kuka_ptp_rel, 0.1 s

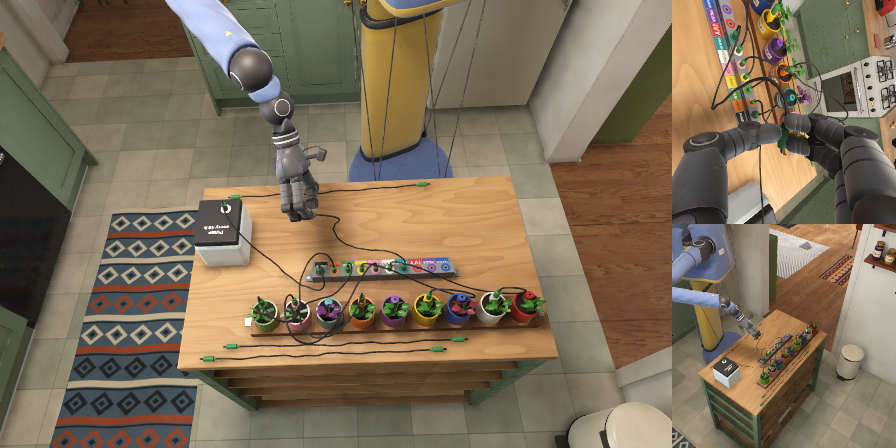R joints 90 95 -101 117 -41 -19 136, 677 -663 1149, 64 -2 -77, 64 -55 54, 3, tips 0 -14 158, 15 9 160, -15 13 161. Torso joints 913. Base. Camera 1235 -769 2071, -48 15 -87, 37 93 -4

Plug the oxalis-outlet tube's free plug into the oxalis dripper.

PTP_REL {A1 -0.14, A2 -0.72, A3 0.49, A4 -0.66, A5 3.06, A6 -0.67, A7 0.60}
GRIP(0.0)
